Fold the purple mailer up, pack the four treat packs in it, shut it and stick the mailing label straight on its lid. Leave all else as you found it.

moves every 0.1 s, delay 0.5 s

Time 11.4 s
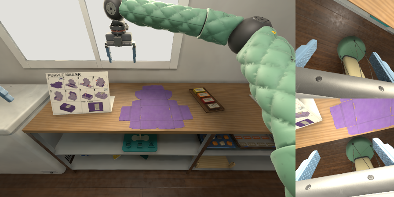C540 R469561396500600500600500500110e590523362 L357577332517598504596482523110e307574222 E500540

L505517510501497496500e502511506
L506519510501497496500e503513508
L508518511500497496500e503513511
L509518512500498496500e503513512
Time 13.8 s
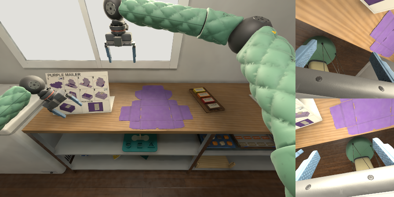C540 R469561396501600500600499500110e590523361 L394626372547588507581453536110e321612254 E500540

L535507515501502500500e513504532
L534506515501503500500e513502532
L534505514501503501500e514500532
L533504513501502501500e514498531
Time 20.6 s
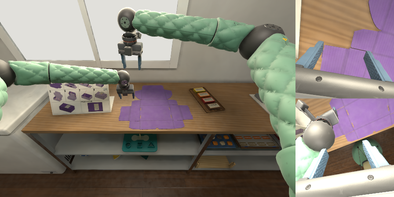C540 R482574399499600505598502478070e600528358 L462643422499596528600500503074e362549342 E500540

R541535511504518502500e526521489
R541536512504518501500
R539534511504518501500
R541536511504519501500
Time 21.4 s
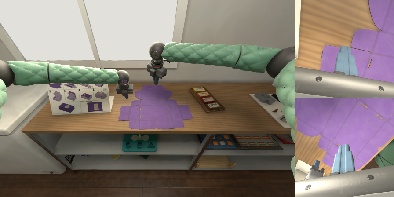C540 R516606410501599517571511430000e628543348 L462643422499596528600500503000e361549341 E500540

R540535512504518501500e511521491
R540536511504518501500e510522491
R539534511505518501500e508521492
R539535510505518501500e509521491
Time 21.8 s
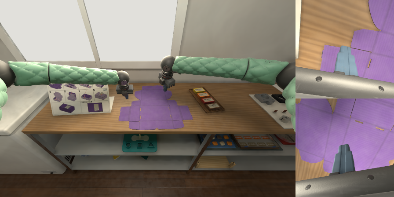C540 R536625416505597522545518413000e641554340 L462644422499596528600500503000e361549342 E500540

R537533509504517501500e506520493
R524519506502511501500
hold
R499498499
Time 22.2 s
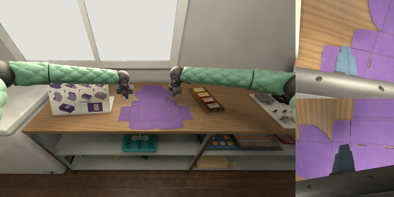C540 R551640421509596525522523405000e646560336 L462644422499596528600500503000e360549342 E500540

hold
hold
hold
R500497499 L499499499
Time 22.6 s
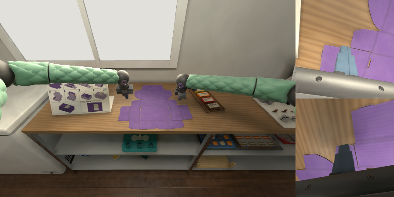C540 R564651425513595527503527404000e651566331 L461643422499596528600500503000e360549341 E500540

hold
R499497498
hold
hold
hold
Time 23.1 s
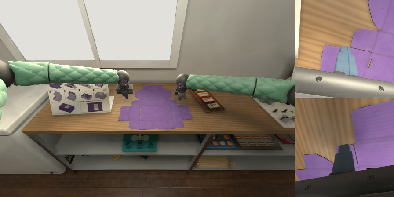C540 R563651425513595527503527404000e651566331 L462643422499596528600500503000e360549342 E500540

Re494509504
Re496518501
Re496527499
Re495532498
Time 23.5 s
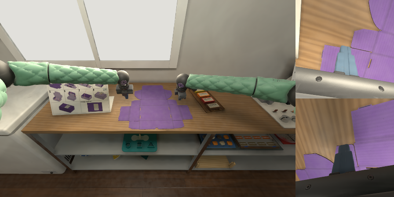C540 R563650425513595527503527404000e651566331 L461643422499596528600500503000e360549341 E500540

Re494532498
Re494530498
Re493529498
Re492530498
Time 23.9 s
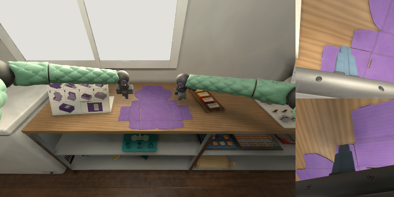C540 R563650425513595527503527404000e652569330 L461643422499596528600500503000e360549342 E500540

Re491530498
Re491530497
Re490529497
Re489529497
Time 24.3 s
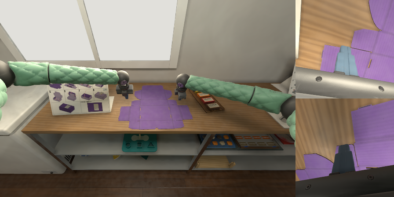C540 R563650425513595527503527404000e651584327 L461644422499596528600500503000e360549342 E500540

Re487530497
Re487529497
Re488522499
hold
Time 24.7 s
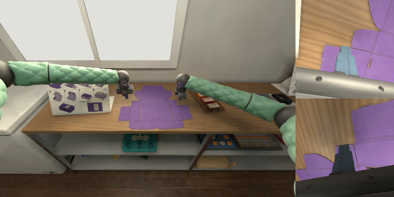C540 R563650425513595527503527404000e650593325 L461643422499596528600500503000e360549342 E500540

hold
hold
R502517502501501500500 L501515501
R504533504 L502531502500501500500e513519510
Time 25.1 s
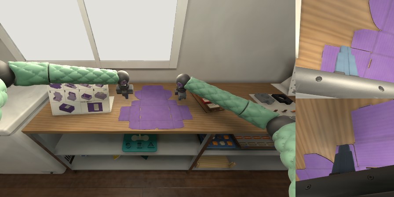C540 R563650425513595527503527404000e647604322 L461644422499596528600500503000e360549342 E500540

R504530503 L502539503
R501514501 L502534503
R500507499 L501525500
R499506498 L500512498
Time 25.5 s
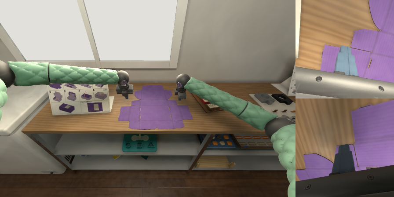C540 R564653425513595528502528404000e646608321 L462646422499596528600500503000e361551342 E500540

R500503498 L499507498
L500507499
L500505500
hold
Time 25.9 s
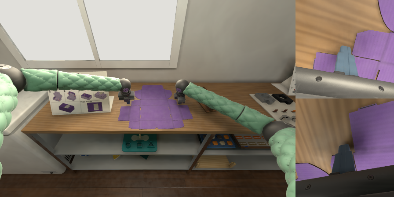C540 R564662426513595528502528404000e645611319 L463661423499596527600500502000e364558344 E500540

hold
R498502493 L498504495e505502503
R495500486 L496502489
R490500475 L491502478499501500500
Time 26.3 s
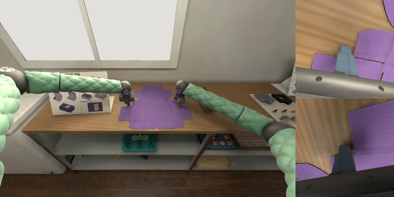C540 R565663427513595529502529404000e645612320 L463663424499596528600500502000e365560345 E500540

R486500466499501499500e502506496 L487502467
R483500461e501506496 L485502463499501501500
R482500461e500507495 L484502463
R484500464499501501500e499507495 L485502465499501500500
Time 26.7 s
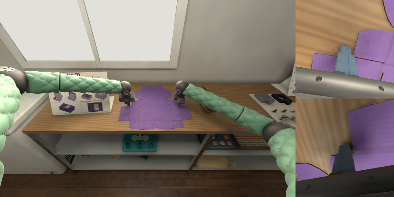C540 R564663426513595529502529404000e645612319 L462663423500596528600500502000e365560345 E500540

R485500466 L486502467
R485500465499501500500 L486502467498501500500
R485500466499501500500 L486502467498501501500e488500489
R489500474 L490501474
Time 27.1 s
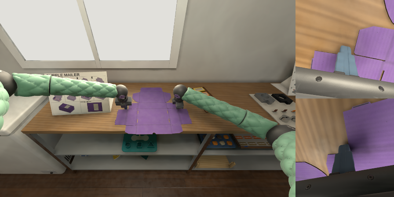C540 R558663410514595529502529404000e648614315 L457663409500596529600500501000e355558338 E500540

R493500484 L493501483
R496500492 L496501491
hold
L500501499499501500500
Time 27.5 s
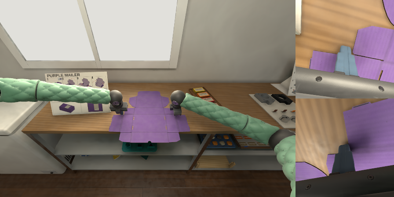C540 R552663397515595528500529404000e649616313 L452663398501596529600499500000e348559332 E500540

hold
hold
R499493507498499504500 L500491500
R499488514497498509500e501495503 L503482499501500500540
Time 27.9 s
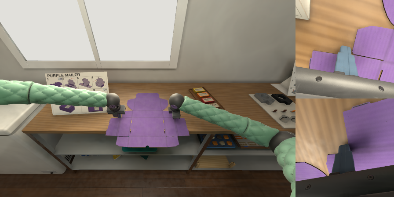C540 R550663392515595528499529404000e650618312 L450663393500596528600500499000e345558329 E500540

R500490513496497513500e504495499 L517483488505500500540
R500495509494496515500 L533490474510500500540
R500498506494496516500 L541495468513500501540e519512518
R501498507494496516500 L541496468513499500540e524513521
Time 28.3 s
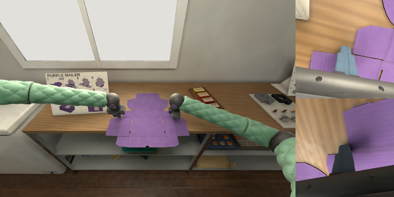C540 R550662393512596527500527404000e650617312 L450662393500596527600500498000e344557329 E500540

R500499507494495516500 L541496469513500500540
R499499507494495516500 L540497468513500500529
R499498506494496516500 L540496468513500500500e536522525
R499497506494496517500 L540496467513500500500e541523526
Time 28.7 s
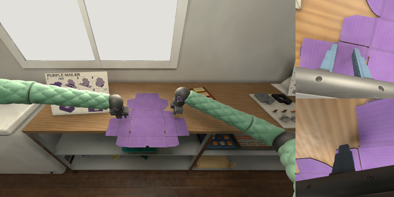C540 R549660398491598519500519402000e653616309 L461657384500592540600500499050e348559332 E500540

R499497506495496516500 L540496468512500500500e545525525
R498497506495496516500 L540498467512500500500e549526525
R496497506495496516500 L533507468509500500500e546528519
R493499509495497517500 L527516469507500500500e541533513
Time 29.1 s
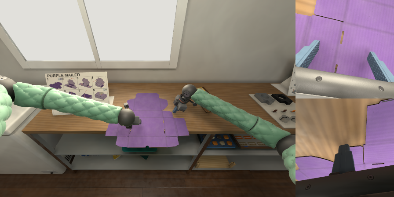C540 R549660401469595509503511401000e654617306 L477656372500584555600500499100e357565339 E500540

R486502514496498516500 L514515481e523524505
R481504518497499516500 L504511493e508511501
R485502512499500510500 L499508500e500504499
L499508499e500504499
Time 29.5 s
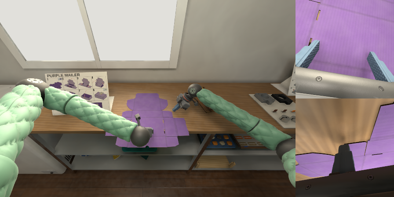C540 R548659404446584499507503400000e654620303 L494656358500573569600501499100e376575350 E500540

L499508499e500504499
R499498498500500501500 L499507499e500503499
R491498497499499508500 L499504500
R482497496499498514500
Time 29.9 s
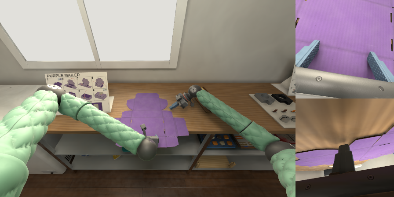C540 R542661410428569493510500400000e647627305 L499662352500570572600501500100e387585353 E500540

R477498494498497517500 L499500500
R477497494498497518500
R477498492498497516500
R478497491498497514500 L499497499
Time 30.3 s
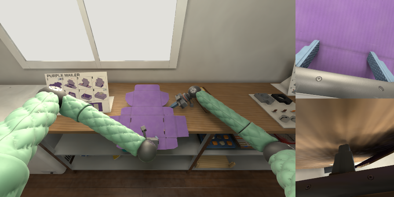C540 R542661411426567493510500400000e646629305 L499665352500570572600501500100e388587353 E500540

R485497494499498508500 L499486499
L498477502e495486502
R499498498500500501500 L495480519e488479501
L491488537e481478497
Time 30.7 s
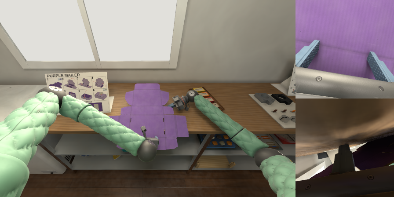C540 R532660409412545488514500401000e639638302 L499666352500570572600500499100e388587353 E500540

L488492547e478477495
L488496544e482482495
L492505528e490496496
L497514510e498507498
